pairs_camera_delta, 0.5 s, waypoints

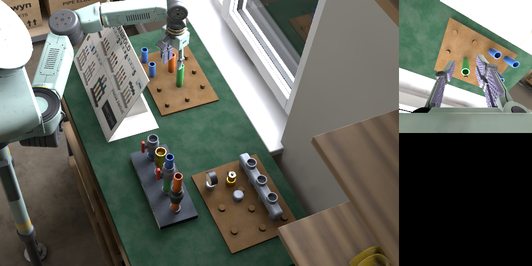R -92 -255 2101, -9 61 79, -75 -56 35, 46. Base. Camera 2431, 8 -61 -79

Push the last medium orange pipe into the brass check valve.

position x=-6 y=-62 z=+94 rotation rx=+0.6 ry=-2.2 rz=-3.1 | base forward=+0 left=+0 turn_left=+0.0
